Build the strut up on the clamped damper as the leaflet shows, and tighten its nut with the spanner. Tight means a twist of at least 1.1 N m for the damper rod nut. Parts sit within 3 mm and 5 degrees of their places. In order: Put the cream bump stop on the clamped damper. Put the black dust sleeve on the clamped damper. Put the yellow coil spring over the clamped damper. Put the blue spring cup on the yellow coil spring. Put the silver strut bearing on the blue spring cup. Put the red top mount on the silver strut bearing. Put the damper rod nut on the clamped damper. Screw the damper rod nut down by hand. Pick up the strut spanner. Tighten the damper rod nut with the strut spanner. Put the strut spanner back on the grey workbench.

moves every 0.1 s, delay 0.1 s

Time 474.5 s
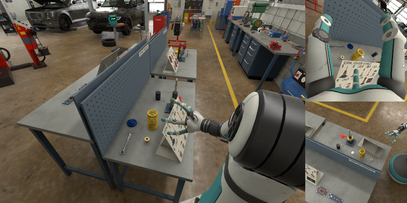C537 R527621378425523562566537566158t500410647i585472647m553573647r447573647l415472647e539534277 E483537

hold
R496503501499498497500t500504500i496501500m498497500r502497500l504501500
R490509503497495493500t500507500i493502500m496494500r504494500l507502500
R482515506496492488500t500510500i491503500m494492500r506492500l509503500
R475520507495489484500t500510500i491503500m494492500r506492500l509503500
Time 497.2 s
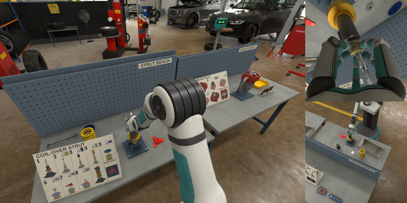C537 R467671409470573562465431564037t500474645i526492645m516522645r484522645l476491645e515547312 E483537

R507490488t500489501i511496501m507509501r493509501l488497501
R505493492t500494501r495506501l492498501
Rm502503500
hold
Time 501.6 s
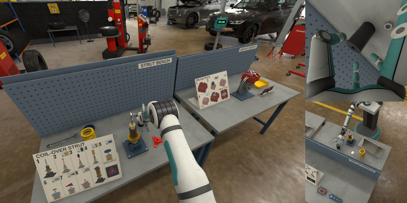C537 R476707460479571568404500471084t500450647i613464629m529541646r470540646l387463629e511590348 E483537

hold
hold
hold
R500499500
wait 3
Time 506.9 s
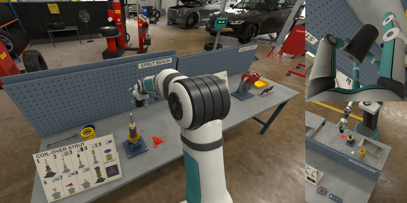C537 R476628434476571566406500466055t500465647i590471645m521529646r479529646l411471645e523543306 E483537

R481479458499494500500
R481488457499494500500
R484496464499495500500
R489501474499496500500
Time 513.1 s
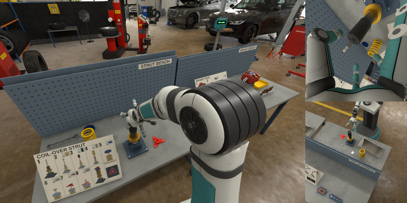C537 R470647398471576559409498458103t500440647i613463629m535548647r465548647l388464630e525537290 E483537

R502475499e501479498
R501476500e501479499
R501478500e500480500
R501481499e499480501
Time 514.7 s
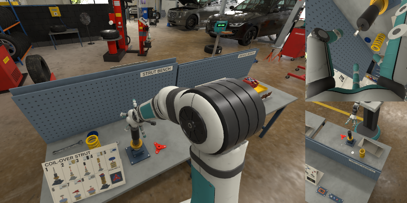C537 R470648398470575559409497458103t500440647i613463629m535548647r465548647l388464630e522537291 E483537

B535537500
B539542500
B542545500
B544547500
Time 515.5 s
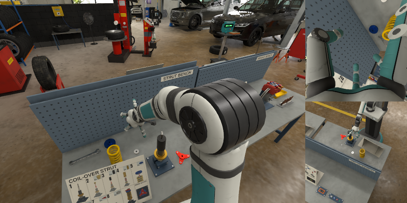C537 R470648398471575559409497458103t500440647i613463629m535548647r465548647l388464630e525537290 E483537

B541544500
B537539500
B532534500
B527529500
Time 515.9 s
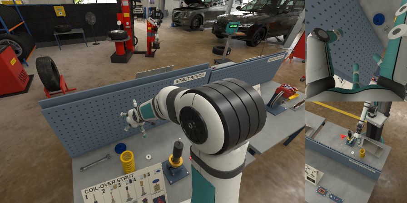C537 R470648398471576559409498458103t500440647i613463629m535548647r465548647l388464630e526537289 E483537

B521523500
B515516500
B508508500
hold
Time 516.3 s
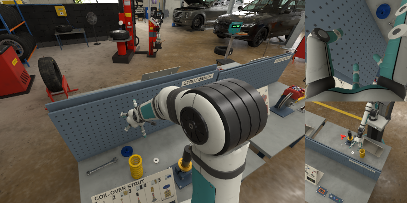C537 R471648397471576559409498458103t500440647i613463629m535548647r465548647l388464630e526537289 E483537

hold
hold
hold
hold
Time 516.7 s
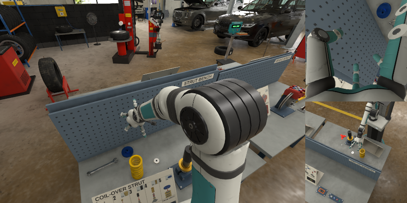C537 R470647398470575559409497458103t500440647i613463629m535548647r465548647l388464630e525537290 E483537

hold
hold
E500501
E499516
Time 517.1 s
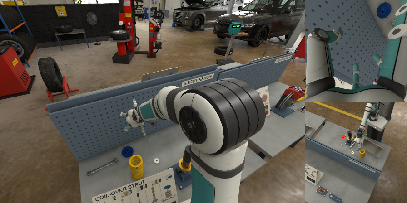C537 R470648398471576559409497458103t500440647i613463629m535548647r465548647l388464630e525537290 E483537

E497544
E495574
E493590
E494584
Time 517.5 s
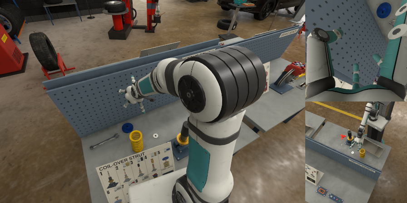C549 R468643400470576558410497456103t500440647i613463629m535548647r465548647l388464630e524533292 E482549

E496558
hold
hold
hold
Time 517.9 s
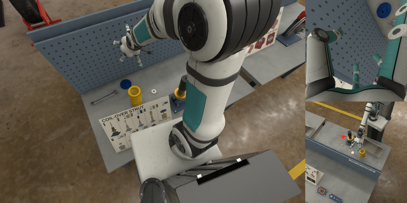C563 R464639403469575558411497455103t500440647i613463629m535548647r465548647l388464630e523528297 E481563

hold
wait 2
R502509494496502500500
R502519489492504501500
R503528484489507501500
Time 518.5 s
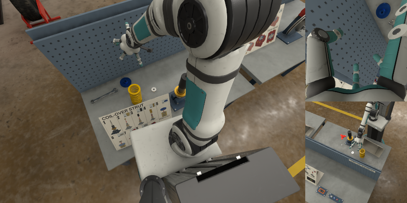C564 R464641402469577556410496456103t500440647i613463629m535548647r465548647l388464630e522528298 E481564

R503535479486508500500
R503538476484509499500
R504537476484509498500
R504537475484509497500
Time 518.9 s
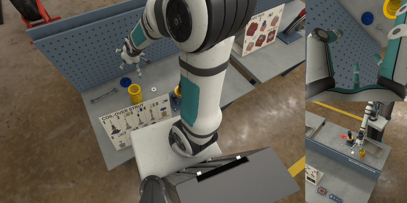C564 R465656393475587543406489468103t500440647i613463629m535548647r465548647l388464630e519530303 E481564

R503537475484509496500
R503536476484508495500
R504536477484508494500
R503537479485508493500
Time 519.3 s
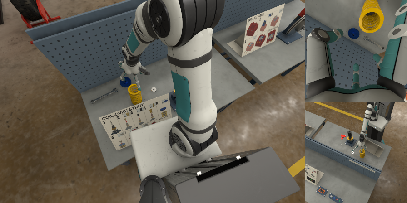C564 R467673382486596523402489484103t500440647i613463629m535548647r465548647l388464630e512535312 E481564

R502536481486508493500
R502530487489507494500
R502521493492505495500
R502510496
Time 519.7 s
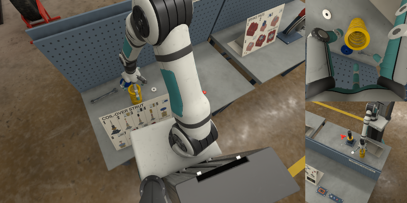C564 R468690373499600502400499499103t500440647i613463629m535548647r465548647l388464630e502545323 E481564

hold
R501499499500500500500
R501499500
hold
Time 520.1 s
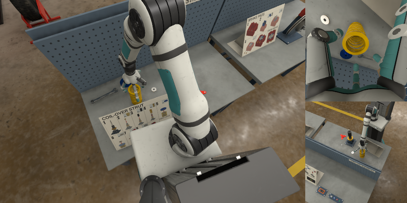C564 R468692373500600500400500500103t500440647i613463629m535548647r465548647l388464630e502546324 E481564

hold
hold
R501506500
R501514500
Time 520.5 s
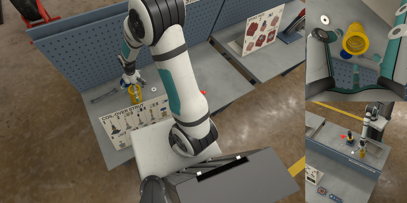C564 R468692373500600500400500500103t500440647i613463629m535548647r465548647l388464630e502546324 E481564

R501520501
R501522500500499501500
R501520500
R502515499500500500500
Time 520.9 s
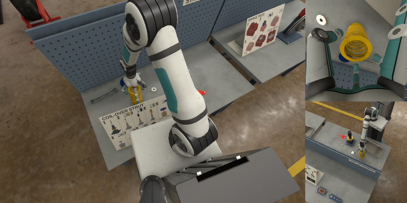C564 R468702373500600500400500499103t500440647i613463629m535548647r465548647l388464630e498552330 E481564

R502507499
R501501499
hold
hold
Rt500502500m499499500r501499500
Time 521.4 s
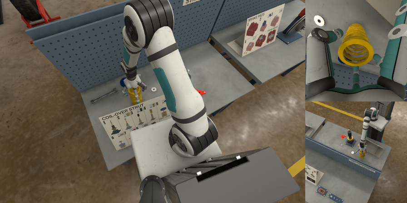C564 R468704373500600500400500499103t500440647i613463629m535548647r465548647l388464630e497553331 E481564

R501499500t500505500m497496500r503496500
Rt500508500m495493500r505493500
Rt500510500m494491500r506491500
Rt500511500m493491500r507491500
Rt500511500m493491500r507491500
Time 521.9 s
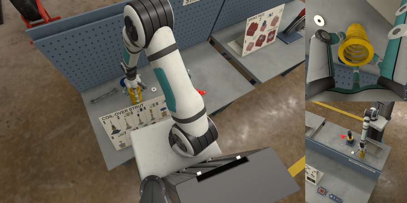C564 R468704373500600500400500499085t500450647i613463629m530541647r470541647l388464630e497553331 E481564

Rt500503499m498498499r502498499
Rt500510497i498501502m494492497r504494498l504501503
Rt500519493i495502505m490485494r509488495l506502505
Rt500522492i493503506m488482494r511485495l506502505
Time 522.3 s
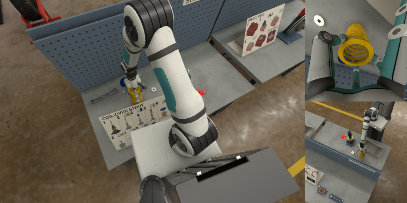C564 R468704373500600500400500499076t500454646i612464630m528539646r473537646l390464631e497553331 E481564

Ri493502506l506502505
Rt500523492i494502505m487480494r512485495l506502505
Ri494502505l506502504
Rl506502504
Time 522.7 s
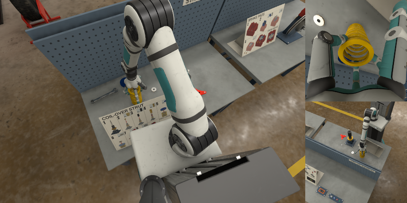C564 R468705373499600500400499500074t500455646i604466637m527538646r474536646l397467637e498553331 E481564

Rl507502504
Rl507502504
Rl507502504
Rl507502504
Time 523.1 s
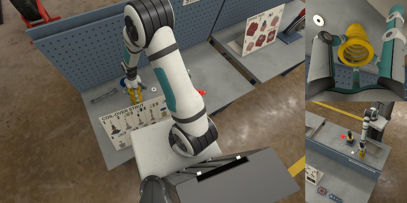C564 R468705373499600500400499500074t500455646i601467640m527538646r474536646l405469642e498553331 E481564

hold
R501497500
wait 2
R501498499
R501493499
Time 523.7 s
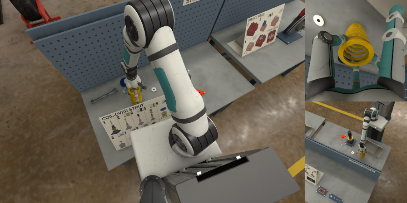C564 R468704373499600500400499500074t500455646i600467640m528538646r475536646l411471645e498553331 E481564

R501485499
R503472501
R507458502501501500500
R514447503500503500500
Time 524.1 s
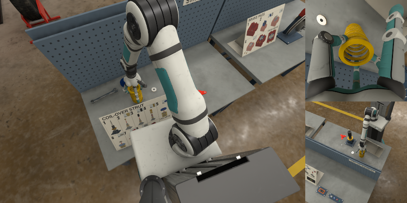C564 R469697373500600500400500500073t500456646i600468640m527537647r475536646l411471645e500550328 E481564

R520444506500505500500
R524447507500506500500
R526450508500506500500t500522493m489480493r510483494
R527450507500507499500
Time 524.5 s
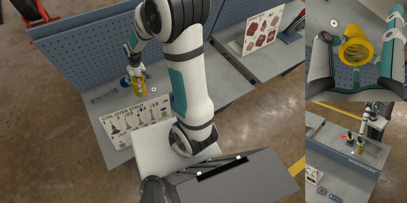C564 R479673377499600500400499509073t500456646i600468640m527537647r475536646l411471645e513536315 E481564

R528451506500507499500
R529452506500507500500
R530452506500507500500
R531452505500508500500
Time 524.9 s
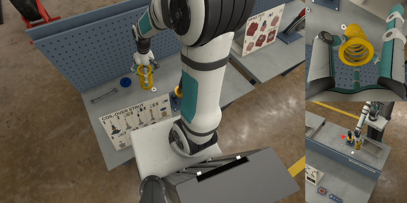C564 R489656379499600500402499518073t500456646i600468640m527537647r475536646l411471645e521531306 E481564

R532452504500508499500
R532453503500508499500
R533454502500508500500
R534454501500508500500r509483494
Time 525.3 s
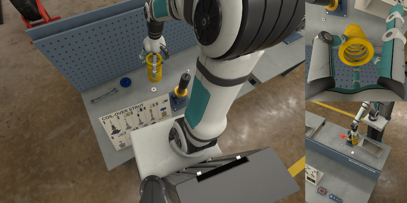C564 R503637381499600500405499530073t500456646i600468640m527537647r475536646l411471645e528527295 E481564

R535455500500509499500
R536457499500510499500
R538458498500510500500
R540461496500510500500
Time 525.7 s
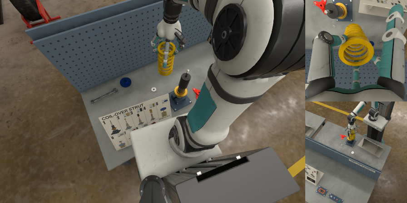C564 R518619381498600500410499543073t500456646i600468640m527537647r475536646l411471645e532525285 E481564

R542465495500511499500
R545473493500512499500
R548482492500513500500
R544492491500513500500
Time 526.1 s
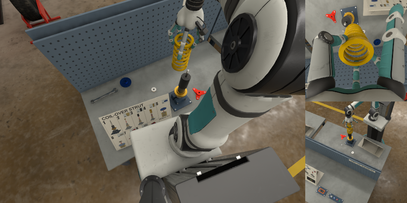C564 R537607378498600501419498559073t500456646i600468640m527537647r475536646l411471645e534525278 E481564

R534500493500510499500
R521502495500506499500
R508499498
R501497499
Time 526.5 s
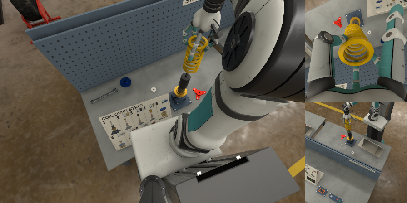C564 R550608376498600501427498569073t500455646i600468640m527537647r475536646l411471645e533525277 E481564

hold
Rr508483494
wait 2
R500496498
hold
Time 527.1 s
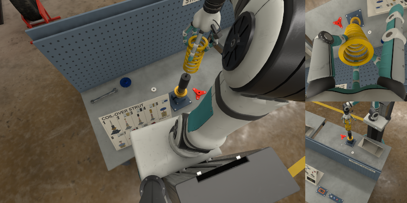C564 R550609376498600501427498569073t500455646i600468640m527537647r474535646l411471645e533525277 E481564

hold
hold
R501505498499500502500
R501515498498500505500
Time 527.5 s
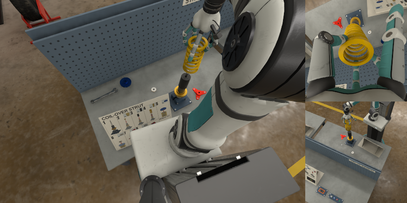C564 R549609376498600501427498569073t500455646i600468640m527537647r474535646l411471645e533525277 E481564

R501525499
R501528500500500502500t500521493m490481493r509484495
R501528498
R501524498
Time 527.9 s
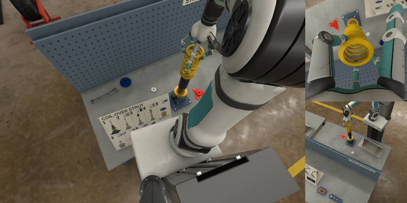C564 R549623376493600498427496569073t500455646i600468640m527537647r474535646l411471645e534525282 E481564

R501521498
R500519499
R500523499
R501528499
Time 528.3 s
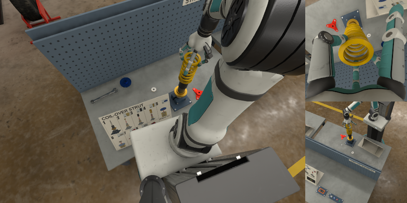C564 R549636376493600498427496569073t500455646i600468640m527536647r474535646l411471645e536526288 E481564

R501531498
R501531498
R501531499
R501530499
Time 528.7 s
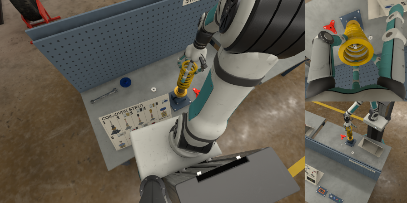C564 R549650376493600498427496568073t500455646i600468640m527536647r474535646l411471645e537527295 E481564

R500530499r509486495
R500529498
R500523498
R501516499
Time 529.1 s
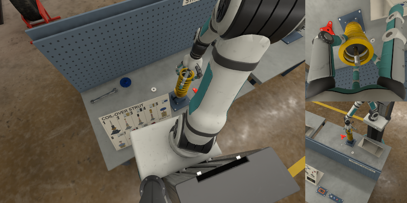C564 R549666375493600498427496568073t500455646i600468640m527536647r474535646l411471645e539530305 E481564

R501510499
R500505498
R500500498
hold
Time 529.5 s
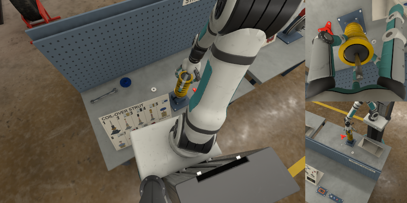C564 R549671376493600499427496568073t500455646i600468640m527536647r474535646l411471645e540532310 E481564

hold
R500501499t500517495i499500500m493485496r508487496
Rt500512498i501499499m495489498r504492499l496499498
R500500498t500492505i506498495m506505504r494507504l488496493
Rt500469505i509497493m517523504r482525504l483495489
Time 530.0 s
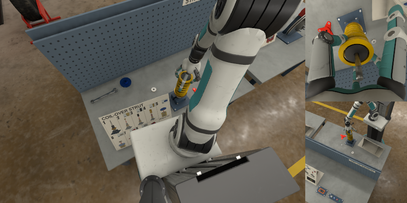C564 R550671376493600499427495569074t500455647i600467640m527536647r474535647l409470644e540532311 E481564

Rt500459500i511497491m521530501r480529502l484495489
Rt500468496i509497493m520530496r480530496l488496491
Rt500483495r487518495l492497493
Rt500492498
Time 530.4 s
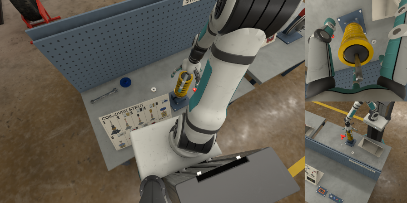C564 R549672376493600499427496568151t500415648i612464630m549568649r452567649l390464632e540532311 E481564

Rt500497499
Rt500498500l496499497
R500498499t500503500m499499500r501499500l497499497
R500490499t500507500m497496500r504496500
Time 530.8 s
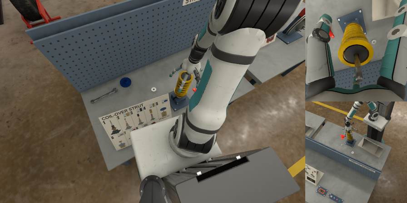C564 R549671376493600499427496568158t500409647i612464630m553573647r447573646l389464631e540532311 E481564

R500480499t500510500m495493500r505493500
R501470499t500510500m494492500r506492500
R501464499t500509500m494492500r506491500
R500461499t500507500m494492500r506491500
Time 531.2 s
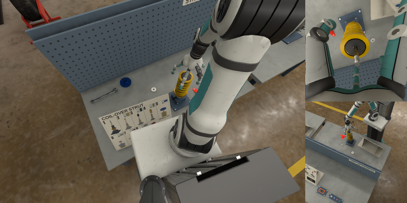C564 R549662376493600499427496569142t500422647i612464630m547564647r454564647l388463629e539530305 E481564

R498462499500501500500t500505500m494491500r506491500
R491471498503503499500t500505499m493491500r506491500
R481483496507504499500t500506499m497497500r503496500
R468495496510505500500t500507500m497497500r503496500
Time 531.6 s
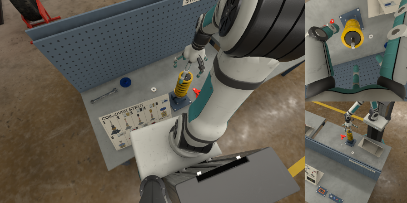C564 R546648375494600503429494570119t500429647i612464630m539554647r461553647l387463629e536527293 E481564

R458505498512505500500t500499500r501498500
R454513502513504502500t500505501i499500501m494491500r506492500l503501503
R454518506513504504500t500499500i501500499m499499500r501499500l499500500
R456521509513505505500t500503500m501500500
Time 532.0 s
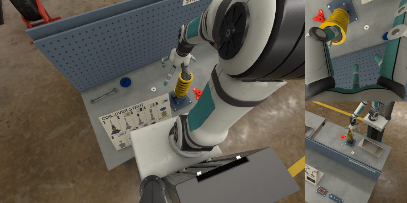C564 R528651376494598521434480573108t500434647i611464631m535549647r464548647l388464630e534525284 E481564

R458524511512504506500t500502500m502502500r498503500
R462524512510504505500t500503500i502499498
R466523512509504503500
R465525513508503505500
